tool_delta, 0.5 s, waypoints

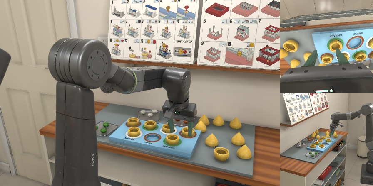R 135 463 819, 11 96 25, -91 -1 42, 58. Base. Camera 1385, -1 35 94, 100 4 0

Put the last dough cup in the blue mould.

R498350526501532500500
